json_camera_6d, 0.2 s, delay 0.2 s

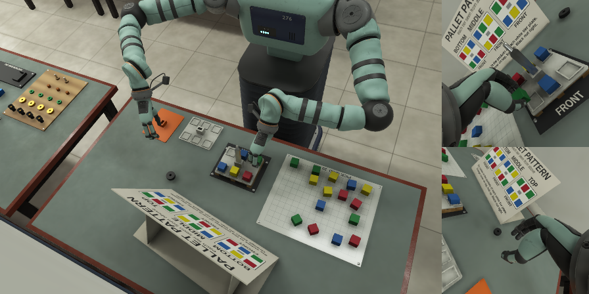R -211 -58 1106, 25 55 80, -11 83 -54, 38, tips 13 14 104, 18 65 105, 3 64 105. L 120 38 1102, 11 55 83, 46 -76 45, 19, tips 13 -25 104, 18 -56 105, 3 -57 105. Base. Camera 1008, -11 -55 -83
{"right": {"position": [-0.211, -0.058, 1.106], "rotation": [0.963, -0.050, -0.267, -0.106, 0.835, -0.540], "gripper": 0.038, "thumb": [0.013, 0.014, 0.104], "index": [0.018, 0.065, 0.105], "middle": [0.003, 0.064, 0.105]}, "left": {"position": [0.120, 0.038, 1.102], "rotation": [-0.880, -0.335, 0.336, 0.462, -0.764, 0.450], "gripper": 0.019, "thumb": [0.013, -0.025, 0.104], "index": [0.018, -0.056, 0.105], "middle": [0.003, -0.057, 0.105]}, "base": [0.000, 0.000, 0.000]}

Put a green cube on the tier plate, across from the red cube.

{"right": {"position": [-0.212, -0.058, 1.106], "rotation": [0.963, -0.050, -0.266, -0.106, 0.835, -0.540], "gripper": 0.038, "thumb": [0.013, 0.014, 0.104], "index": [0.018, 0.065, 0.105], "middle": [0.003, 0.065, 0.105]}, "left": {"position": [0.115, 0.029, 1.116], "rotation": [-0.892, -0.314, 0.324, 0.439, -0.773, 0.458], "gripper": 0.004, "thumb": [0.016, -0.050, 0.094], "index": [0.017, -0.038, 0.099], "middle": [0.003, -0.047, 0.102]}, "base": [0.000, 0.000, 0.000]}
